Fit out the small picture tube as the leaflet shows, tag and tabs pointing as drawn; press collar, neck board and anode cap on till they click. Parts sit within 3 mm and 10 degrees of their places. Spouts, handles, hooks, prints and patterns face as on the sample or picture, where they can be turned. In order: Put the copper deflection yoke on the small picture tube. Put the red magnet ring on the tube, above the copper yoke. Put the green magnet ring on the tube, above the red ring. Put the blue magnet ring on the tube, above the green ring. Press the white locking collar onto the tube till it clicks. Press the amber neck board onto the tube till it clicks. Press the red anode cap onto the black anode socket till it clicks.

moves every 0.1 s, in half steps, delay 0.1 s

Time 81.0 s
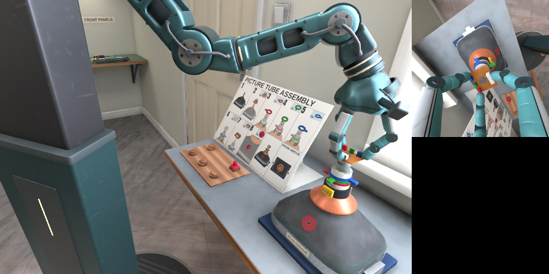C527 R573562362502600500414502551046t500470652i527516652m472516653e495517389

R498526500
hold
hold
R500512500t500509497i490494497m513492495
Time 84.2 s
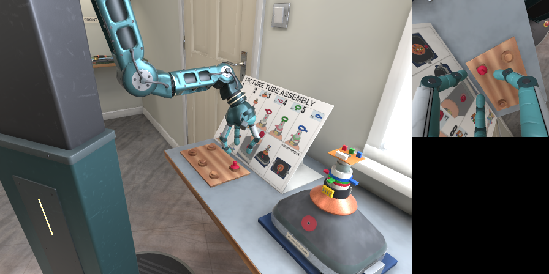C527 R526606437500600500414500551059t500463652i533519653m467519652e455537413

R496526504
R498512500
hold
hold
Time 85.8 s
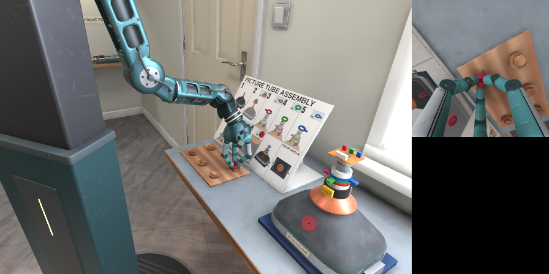C527 R526619438500600500414500551010t500488651i512507651m488507651e458536415

Rt500524485i470482476m530483476
Rt500524485m530482476
Ri469482475m531482475
Rt500525484i468482474m531482474
Rt500525483i468481473m532481473
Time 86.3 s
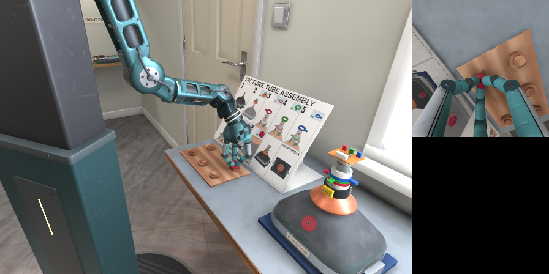C527 R525619438500600500414500551007t500489651i510506651m489506651e458536415

Ri467481472
Rt500526483i467481471m533481472
Rt500526482i466481470m533480471
R500498500
R500490500
R500478496
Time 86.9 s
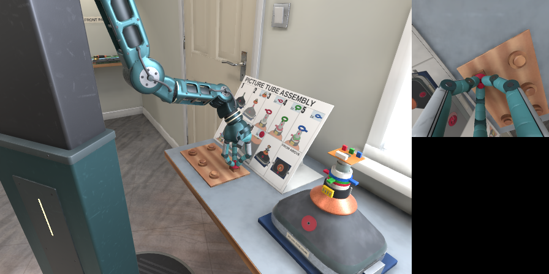C527 R526618438500600500414500551007t500489651i510506651m489506651e458536415

R502464490
R503456480502502500500
R507450462506508494500
R508450442508514488500
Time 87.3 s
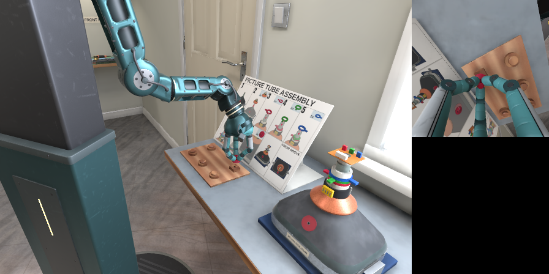C527 R527609434502600502415501553007t500489651i510506651m489506651e454537411

R508460432511520484500
R510470428513524480500
R510480426515524479500
R512488426517524479500
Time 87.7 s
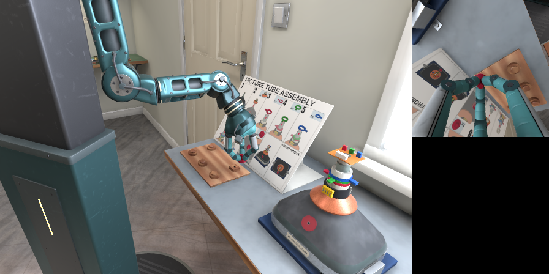C527 R529602418517598511425506566007t500489651i510506651m489506651e443538405

R512492426517524481500
R512492426519524481500
R512492424519524481500
R510492424519524483500
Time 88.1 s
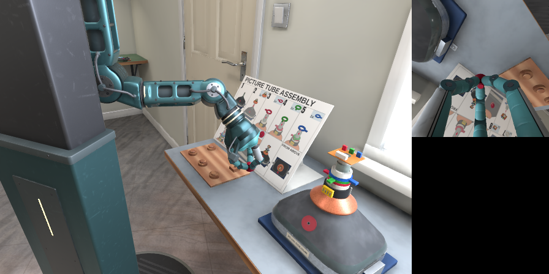C527 R532600404531593520437504578007t500489651i510506651m489506651e438538404

R510492424521522483500
R512494426521522483500
R512494426522520485500
R512492426524520485500
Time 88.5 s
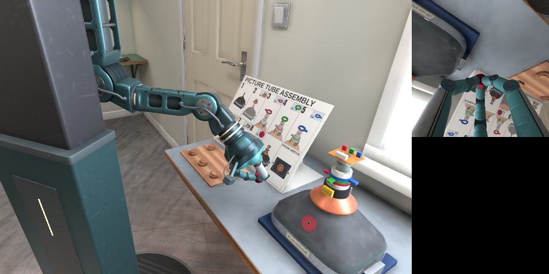C527 R535598386547583529453496588007t500489651i510506651m489506651e438538406

R512494424526520485500
R512494424526520487500
R514494424526518487500
R518496425528518487500
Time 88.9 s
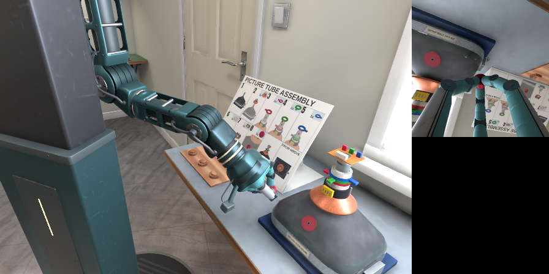C527 R538597372559572536464484592007t500489651i510506651m489506651e443538404

R524500423528516487500
R528504423526514489500
R532508431516510493500
R534514445506504498500
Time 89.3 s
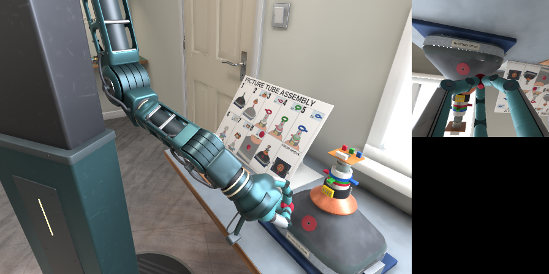C527 R544597355569559542472468590007t500489651i510506651m489506651e453537393

R529514467502502500500i466481469m533480471
R521510483i465481469m533479471
R510506496m533479471
Rt499526483m533479471
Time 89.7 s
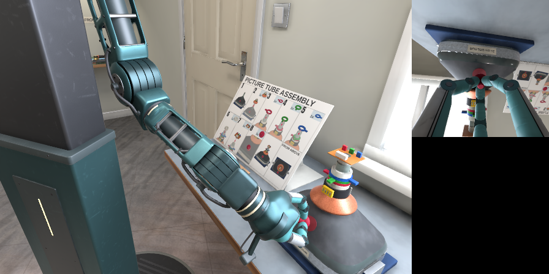C527 R550599349570558542473467590007t500489651i510506651m489506651e462533383

Rt499526483m533479471
Rt499526483m533479471
Rt499526483i465481469m533479471
R506504502t499526483i465481469m533479471
R512508506t499526483i465481469m533479471
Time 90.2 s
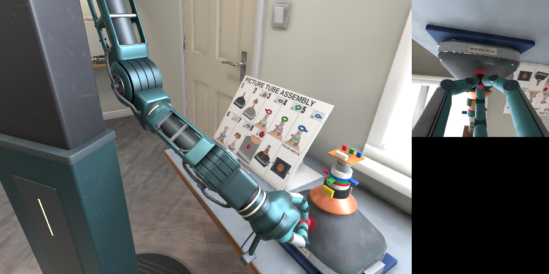C527 R549599349570558542473467590007t500489651i510506651m489506651e462533383

R514512508t499526483i465481469m533479471
R512512508t499526483i465481469m533479471
R514510506t499526483i465481469m533479471
R514510508t499526483i465481469m533479471
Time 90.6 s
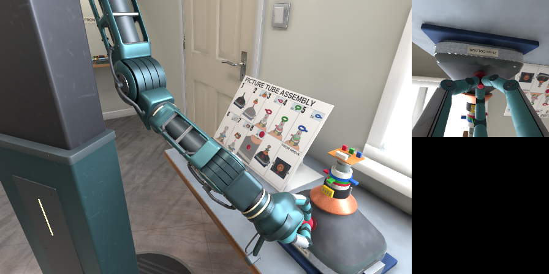C527 R552602350570558542473467590007t500489651i510506651m489506651e465532382

R514512508t499526483i465481469m533479471
R514514510t500527482i466480470
hold
hold
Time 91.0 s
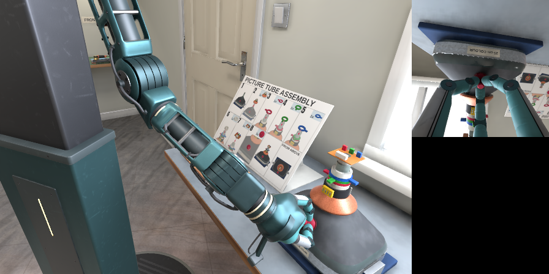C527 R553602351570557542473467590007t500489651i510506651m489506651e467531381

R518516509
R522518511
R524520513498500502500
R526522513
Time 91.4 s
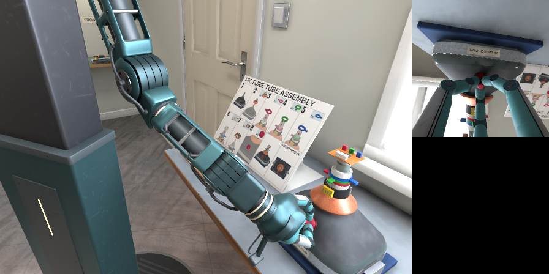C527 R553602351570557542472467590007t500489651i510506651m489506651e468531381

R529524515
Rt500526482i467481471m533481472
Rt500523485i470483476m529483477
Rt500519489i474485482m525485482
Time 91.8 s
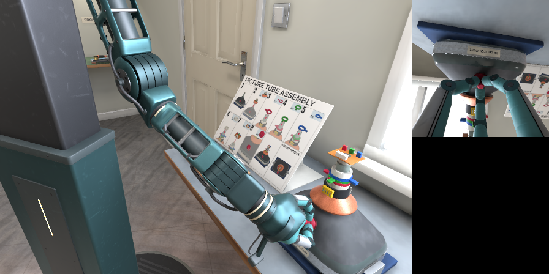C527 R553602351570557542472467590007t500489651i510506651m489506651e468530380

R524522513t500513493i482490489m518490489
R514512508t500505498i493496497m507496497
R504504502t500499500i500500501m500500501
R500502502i501500500m499500500
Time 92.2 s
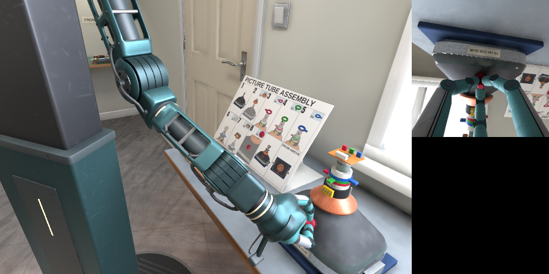C527 R554602351570558542472467590008t500489651i511506651m488507651e467531381

R498500502t500498500i501501500m499501500
R492494498t500498499i501501499m499501499
R486488492t500494500i505503500m495503500
R478482487t500486501i511506501m490506501
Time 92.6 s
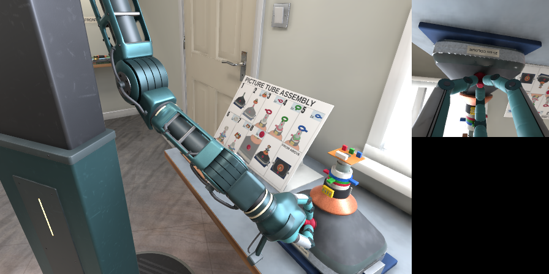C527 R552602350570558542472467590013t500486651i513507651m486508651e465532382

R471476483t500482501i515509501m485508501
R465464477t500486501
R459454477m493504501
R459448477
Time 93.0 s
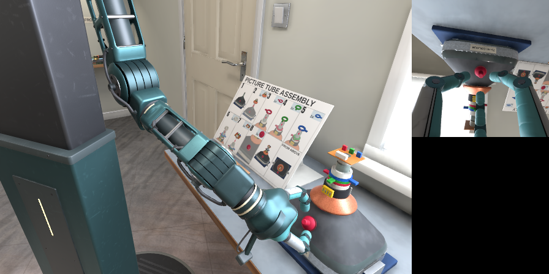C527 R546595346570558542473467591046t500468652i526515652m473516652e460534384

R461450479
R471460483
R482474489
R492488494
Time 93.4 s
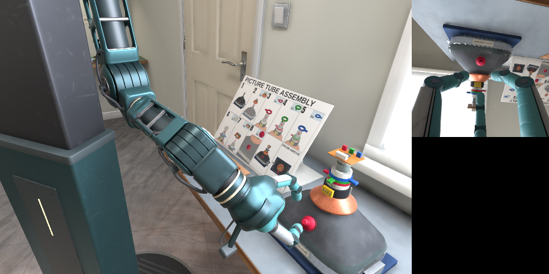C527 R538585342570558542473468591049t500467652i528516652m471517653e455535386

R498496498
hold
hold
hold
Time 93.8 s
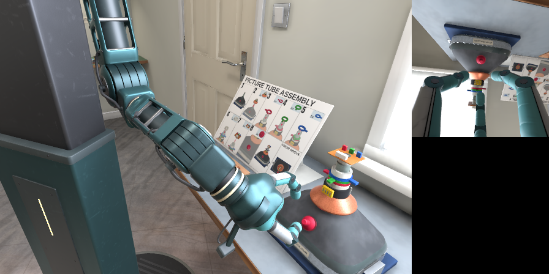C527 R538584341570558542473467590049t500467652i528516652m471517653e455535386

hold
hold
hold
hold
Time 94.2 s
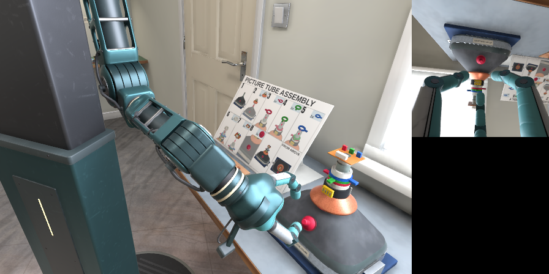C527 R538584341570558542473467590049t500467652i528516652m471517653e455535386

done
